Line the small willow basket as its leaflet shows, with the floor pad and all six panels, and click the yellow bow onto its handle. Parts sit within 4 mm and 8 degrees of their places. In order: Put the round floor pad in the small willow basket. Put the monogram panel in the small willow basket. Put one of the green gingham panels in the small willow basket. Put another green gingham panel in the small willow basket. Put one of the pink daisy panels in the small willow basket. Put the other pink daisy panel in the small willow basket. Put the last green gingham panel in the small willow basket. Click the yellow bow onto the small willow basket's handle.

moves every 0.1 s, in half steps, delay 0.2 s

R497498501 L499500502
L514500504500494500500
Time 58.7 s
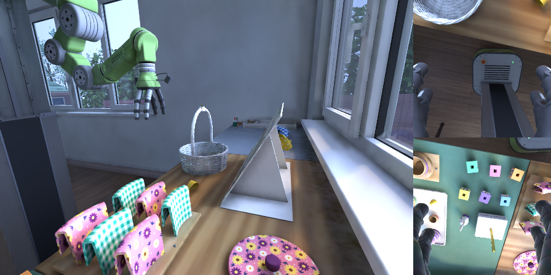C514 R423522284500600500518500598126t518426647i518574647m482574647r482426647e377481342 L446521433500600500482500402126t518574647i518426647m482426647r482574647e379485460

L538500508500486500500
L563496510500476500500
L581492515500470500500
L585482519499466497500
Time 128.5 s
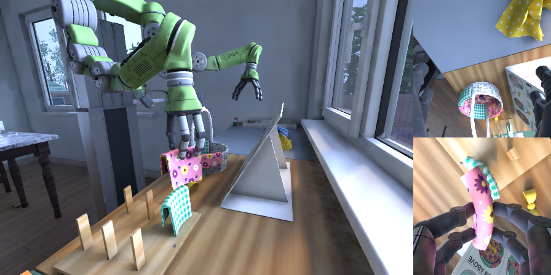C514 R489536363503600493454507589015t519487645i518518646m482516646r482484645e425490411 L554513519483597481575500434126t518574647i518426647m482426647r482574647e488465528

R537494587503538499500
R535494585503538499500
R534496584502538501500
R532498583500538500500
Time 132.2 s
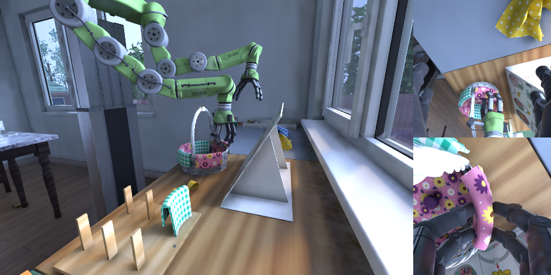C514 R516562460495600498586505550015t518487645i518518646m482516646r482484645e443492450 L554514519483597480575500434126t518574647i518426647m482426647r482574647e488465528

hold
hold
Rt500516493i500476489m500476488r500522490
R496502498t500501500i500499500m500499500r500501500
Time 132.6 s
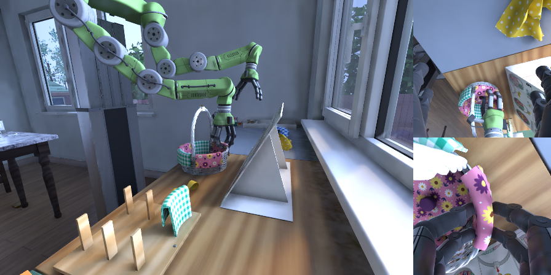C514 R516563460496600498586505550016t518486646i518518646m482516646r482484645e443492450 L554513519483597480575500434126t518574647i518426647m482426647r482574647e488465528

R496500498t500499500i500501500m500501500r500499500
Rt500499500i500501500m500501500r500499500
R496500498t500499500i500501500m500501500r500499500
R498494499t500498500i500502500m500502500r500498500
R497474501t500489500i500509500m500509500r500491500
R496454498r500491500
R497448488500502500500i500505500m500506500r500494501
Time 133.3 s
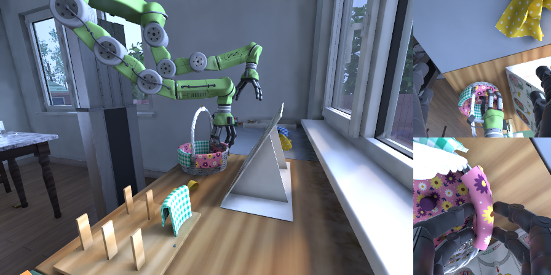C514 R516562460496600498586505550023t518483646i518522646m482520646r482481646e443492450 L554514519483597480575500434126t518574647i518426647m482426647r482574647e488465528

R498452473500506500500i500500501
R500456444501514498500i500499500
R498464412501520498500
R493472395501524498500
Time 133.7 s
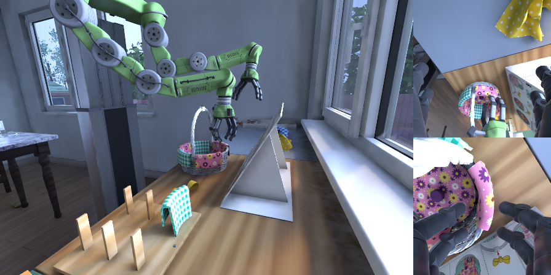C514 R517552457497600498588504548038t518473646i518528647m482527646r482473647e442493447 L554513519483597480575500434126t518574647i518426647m482426647r482574647e488465528

R484480391501526498500
R470486392501526498500
R461490392501524498500
R455496396501524498500
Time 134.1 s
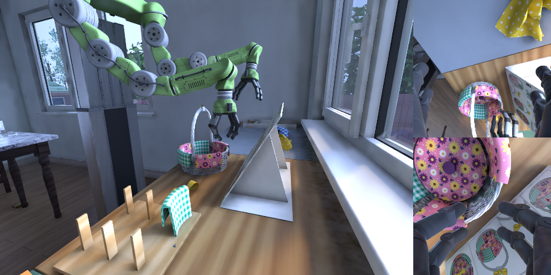C514 R515547434498600500595502531038t518473646i518527646m482527646r482473647e438495437 L554513518483597480575500434126t518574647i518426647m482426647r482574647e488464528

R453500397499524497500
R453502397499524497500
R453502397499526497500
R452502394499526497500
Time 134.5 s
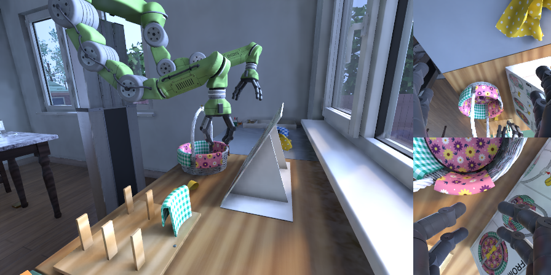C514 R506546412501600501599499514038t518473646i518527646m482527646r482473647e431499429 L554513519483597480575500434126t518574647i518426647m482426647r482574647e488465528

R451504396499526497500
R450508398499526497500
R448508397499526497500
R447508401499524497500
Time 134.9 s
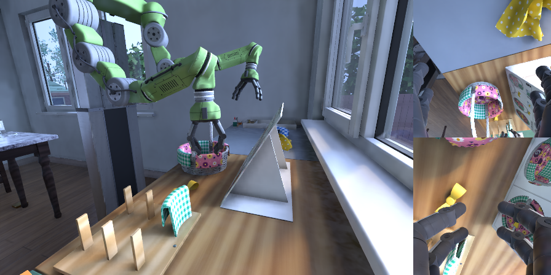C514 R496547390503600501600497494038t518473646i518527646m482527646r482473647e425501421 L554513519483597480575500434126t518574647i518426647m482426647r482574647e488465528

R447510401497524497500
R448512404497524497500
R450512409498522499500
R456510425498518499500
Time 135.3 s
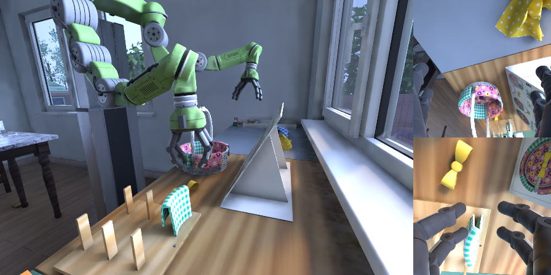C514 R485550368506600499597494476038t518473646i518527646m482527646r482473647e420501413 L554513519483597480575500434126t518574647i518426647m482426647r482574647e488465528

R465506444498514499500
R480502470498508499500
hold
hold
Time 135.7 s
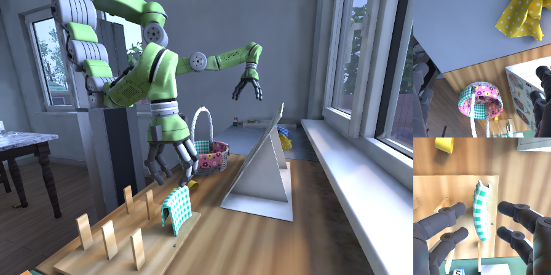C514 R477552353506600498593494464038t518473646i518527646m482527646r482473647e418500408 L554513518483597480575500434126t518574647i518426647m482426647r482574647e488465528

hold
hold
R498526499t500502500i500498500m500498500r500503500
R498550499t500504500i500495500m500495500r500505500
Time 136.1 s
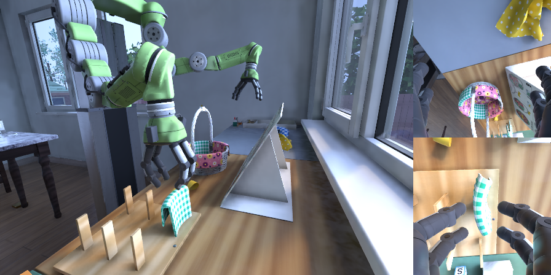C514 R477552353506600498593493464038t518473646i518527646m482527646r482473647e418500408 L554513519483597480575500434126t518574647i518426647m482426647r482574647e488465528

R497554501r500505500
R497542501499502497500t500504500i500496500m500495500r500505500
R497524501t500504500i500496500m500495500r500505500
Rt500504500i500496500m500495500r500505500
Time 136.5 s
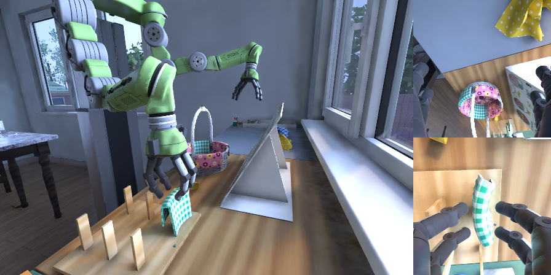C514 R477561353506600498593494464030t518477646i518523646m482523646r482478647e418501408 L554513518483597480575500434126t518574647i518426647m482426647r482574647e488465528

R497500501t500504500i500496500m500495500r500505500
Rt500504500i500496500m500495500r500505500
Rt500504500i500496500m500500501r500501500
Rt500499500i500499500m500498499r500502499
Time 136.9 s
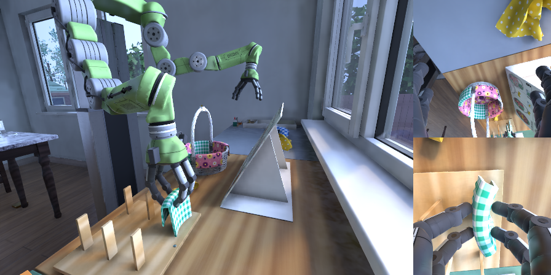C514 R477563353507600497593493463020t518483646i518518646m482518647r482483647e418501409 L554513519483597480575500434126t518574647i518426647m482426647r482574647e488465528

Rt500511495i500482492m500480491r500520491
Rt500523488i500466481m500464480r500536480
Rt500531482i500458472m500456471r500545470
Ri500459473r500544470
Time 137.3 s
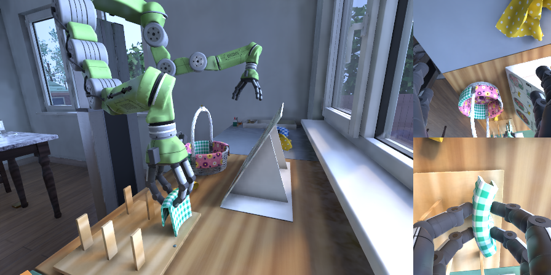C514 R477563353507600497593493463015t518484645i518515645m482516646r482484646e417502409 L554513519483597480575500434126t518574647i518426647m482426647r482574647e488465528

R497492501
R497468501
R498444499t500529484
R498428499
R499422502500498500500
